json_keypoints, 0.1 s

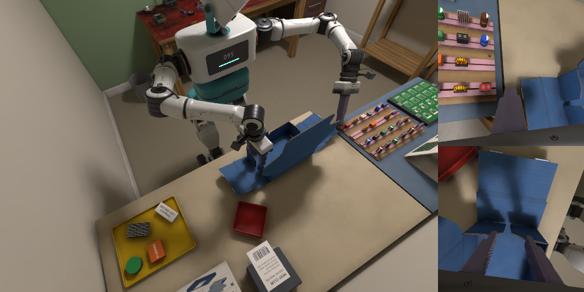R 523 -103 83, -4 12 -99, -100 -6 3, 55. L 545 313 60, 44 -36 -82, 4 -90 43, 0. Base. Camera 906 -395 824, -56 21 -80, 47 87 -10
{"right": {"points": [527.9, -117.4, 202.2, 560.4, -100.7, 82.0, 485.9, -105.3, 84.4]}, "left": {"points": [491.9, 356.4, 158.6, 545.6, 303.6, 64.6, 544.7, 321.6, 56.1]}, "base": [0.0, 0.0, 0.000]}

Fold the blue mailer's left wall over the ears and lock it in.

{"right": {"points": [530.9, -117.9, 188.6, 562.5, -101.8, 67.8, 486.4, -106.4, 71.4]}, "left": {"points": [494.4, 343.1, 134.8, 547.8, 290.3, 40.6, 546.9, 308.4, 32.1]}}
